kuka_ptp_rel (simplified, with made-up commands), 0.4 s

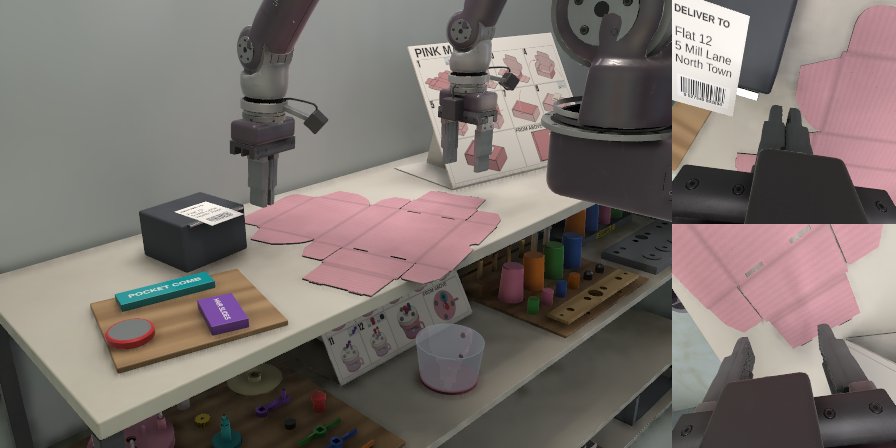R joints -10 39 22 93 1 27 -74, 462 -117 90, -1 0 -100, 99 -12 -1, 66. L joints 5 56 12 70 -5 38 12, 571 248 85, 6 6 -100, 22 -97 -5, 6. Torso joints 799. Base. Camera -221 797 404, 70 -62 -36, -67 -74 -3

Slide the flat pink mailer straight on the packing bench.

R: PTP_REL {A1 3.57, A2 8.51, A3 -0.80, A4 -7.93, A5 -0.13, A6 0.27, A7 -22.48}
L: PTP_REL {A1 -3.29, A2 10.94, A3 -3.05, A4 -11.30, A5 -1.10, A6 3.15, A7 6.20}
L: GRIP(7.9)
